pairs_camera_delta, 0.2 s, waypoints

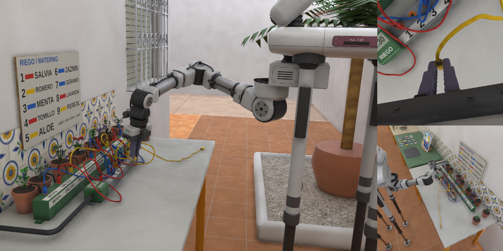R -210 110 1430, -18 92 34, 56 -19 81, 12. Base. Camera 592, 2 -97 -23

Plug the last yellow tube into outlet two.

position x=-26 y=+0 z=+7 rotation rx=+3.6 ry=-7.7 rz=+4.4 grip=-12 | base forward=+0 left=+0 turn_left=+0.0
